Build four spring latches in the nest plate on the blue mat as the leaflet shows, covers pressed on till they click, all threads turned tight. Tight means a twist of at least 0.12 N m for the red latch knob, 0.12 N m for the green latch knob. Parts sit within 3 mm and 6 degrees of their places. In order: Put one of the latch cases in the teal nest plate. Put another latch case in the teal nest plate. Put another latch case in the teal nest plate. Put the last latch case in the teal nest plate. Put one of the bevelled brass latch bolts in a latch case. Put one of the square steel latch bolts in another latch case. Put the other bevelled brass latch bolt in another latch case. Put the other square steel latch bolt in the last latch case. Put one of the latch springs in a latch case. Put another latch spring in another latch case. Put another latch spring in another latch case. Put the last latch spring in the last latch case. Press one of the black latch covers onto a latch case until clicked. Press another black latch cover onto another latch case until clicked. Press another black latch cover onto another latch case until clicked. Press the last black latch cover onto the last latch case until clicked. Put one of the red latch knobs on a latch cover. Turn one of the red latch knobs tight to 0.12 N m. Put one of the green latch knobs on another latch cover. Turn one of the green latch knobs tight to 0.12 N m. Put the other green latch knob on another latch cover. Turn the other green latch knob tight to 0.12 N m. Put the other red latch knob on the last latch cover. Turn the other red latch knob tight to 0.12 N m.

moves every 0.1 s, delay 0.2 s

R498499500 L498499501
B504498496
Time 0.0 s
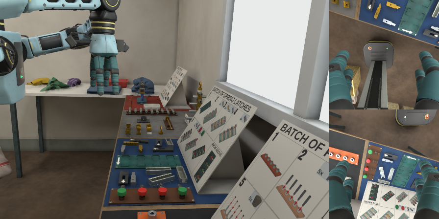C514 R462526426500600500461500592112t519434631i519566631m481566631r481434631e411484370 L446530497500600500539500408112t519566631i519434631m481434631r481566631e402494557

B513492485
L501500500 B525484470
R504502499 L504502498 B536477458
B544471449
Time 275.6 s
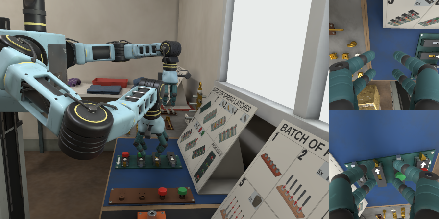C514 R494585458501597524400500507029t519477631i519523631m481523631r481477631e464540373 L507556525500600499511499401030t519523631i519477631m481477631r481523631e446508572

R530503440500432500500
R528506443500432499500
R525507448500433500500
R521506455500436500500
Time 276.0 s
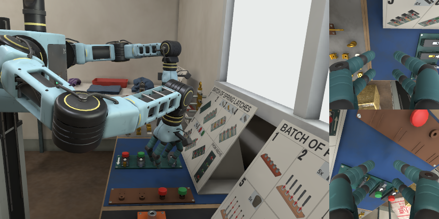C514 R503583438484597519422500437029t519477631i519523631m481523631r481477631e463534368 L507556525500600499511499401030t519523631i519477631m481477631r481523631e446508572

R517506463499440499500
R512506473499449499500
R508506482499460499500
R504504490499474500500
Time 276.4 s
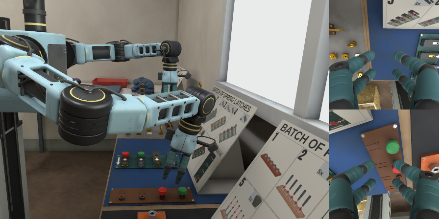C514 R512586420475597503493501400029t519477631i519523631m481523631r481477631e465531370 L507556525500600500511499401030t519523631i519477631m481477631r481523631e446508572

hold
R500501498
hold
hold
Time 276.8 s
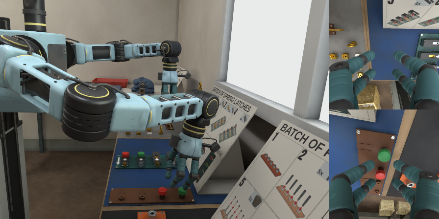C514 R514588415476597494527500404029t519477631i519523631m481523631r481477631e467530371 L507556525500600500511499401030t519523631i519477631m481477631r481523631e446508572

R499499500500500499500
hold
hold
hold
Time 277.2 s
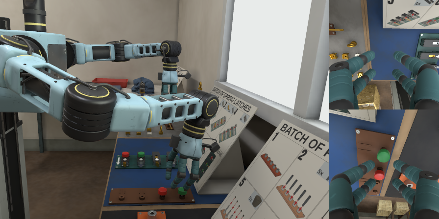C514 R514588414476597493530500405029t519477631i519523631m481523631r481477631e467530371 L507556525500600499511499401030t519523631i519477631m481477631r481523631e446508572

R498503500
R498507500500499500500
R498511500
R499514500
R499514500
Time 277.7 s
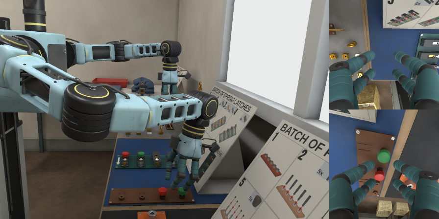C514 R514589415477597493530500405029t519477631i519523631m481523631r481477631e466530371 L507556525500600499511499401030t519523631i519477631m481477631r481523631e446508572

R499511500
R499507500
hold
hold
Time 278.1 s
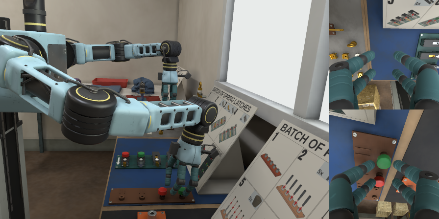C514 R514593415476597492530500405029t519477631i519523631m481523631r481477631e466532372 L507556525500600499511499401030t519523631i519477631m481477631r481523631e446508572

hold
hold
Rt500505500i500495500m500495500r500504500
hold
Rt500505500i500495500m500495500r500504500
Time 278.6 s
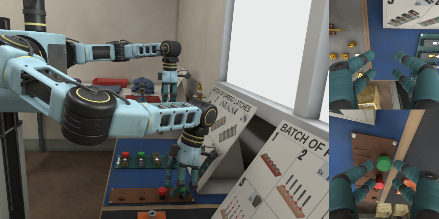C514 R514594415477597492530500405029t519477631i519523631m481523631r481477631e466532372 L507556525500600499511499401030t519523631i519477631m481477631r481523631e446508572

Rt500504500i500495500m500495500r500504500
Rt500499500i500499500r500504500
Rt500501499i500498499m500499499r500501500
Rt500506498i500490497m500493497r500507498
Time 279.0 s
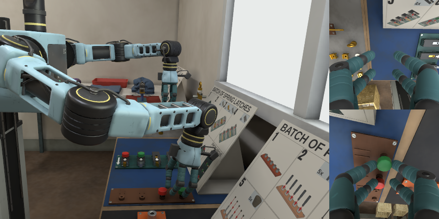C514 R514594415477597492530500405021t519482631i519519631m481517631r481481631e466532372 L507556525500600499511499401030t519523631i519477631m481477631r481523631e446508572

Rt500512496i500483494m500486494r500513495
Rt500514495i500479492m500483493r500517493
Rr500513494
R498496500t500514495i500479491
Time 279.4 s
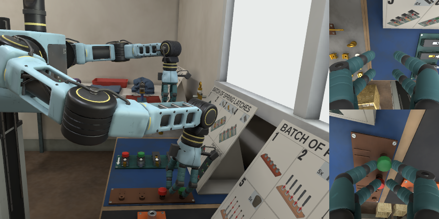C514 R514594415477597492530500405019t519483631i519518631m481508628r481490628e466532372 L507556525500600499511499401030t519523631i519477631m481477631r481523631e446508572

R498490501
R498484505500495500500
R497478512500487500500
R495478525500473500500
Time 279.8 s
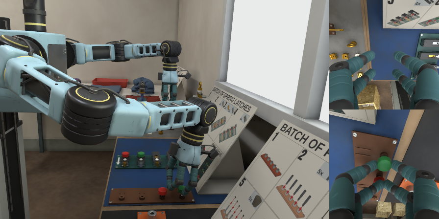C514 R514592415477597492531500405018t519483630i519518631m481505627r481493627e466532372 L507556525500600499511499401030t519523631i519477631m481477631r481523631e446508572

R492480538500460500500
R489485551500448500500
R487488560499439500500
R486492565500434500500
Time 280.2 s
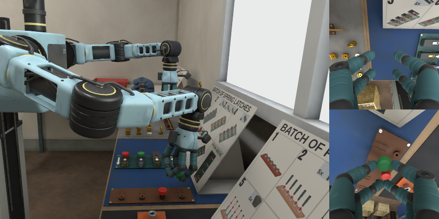C514 R513586423480597486559500419018t519483630i519518631m481505627r481493627e469529375 L507556525500600500511500401030t519523631i519477631m481477631r481523631e446508572

R485497567500431500500
R485502565500431500500
R486506561500430500500
R488507553500432500500
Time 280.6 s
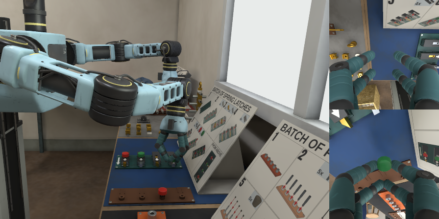C514 R509584444495597476598500481018t519483630i519518631m481505627r481493627e474528388 L507556525500600500511499401030t519523631i519477631m481477631r481523631e446508572

R489507544500435500500
R491507534501444500500
R493507523501454500500
R496506513501468500500
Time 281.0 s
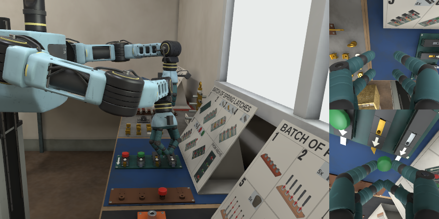C514 R506586461513597478585500553018t519483630i519518631m481505627r481493627e477526399 L507556525500600499511499401030t519523631i519477631m481477631r481523631e446508572

hold
R499501502500492500500
hold
R499500500
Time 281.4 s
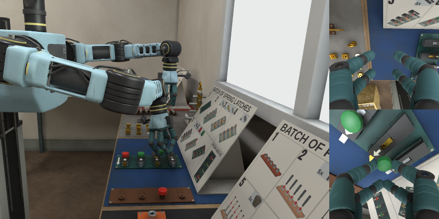C514 R505588466520597485561500579018t519483630i519518631m481505627r481493627e477525401 L507556525500600499511499401030t519523631i519477631m481477631r481523631e446508572

hold
R498500500
R495500502501500500500
R491500504
R489501505
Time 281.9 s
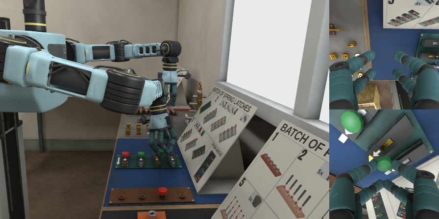C514 R505588467520597485560500580018t519483630i519518631m481505627r481493627e477525401 L507556525500600499511499401030t519523631i519477631m481477631r481523631e446508572

R489502505
R492503504
R495503502
R497504500
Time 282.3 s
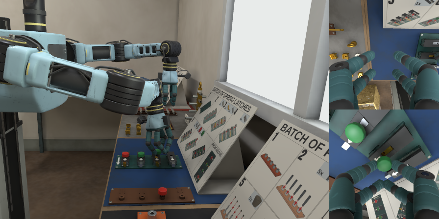C514 R502589469520597485560500580018t519483630i519518631m481505627r481493627e477526402 L507556525500600499511499401030t519523631i519477631m481477631r481523631e446508572

R499504500
R499504499
R499503499
R499502499
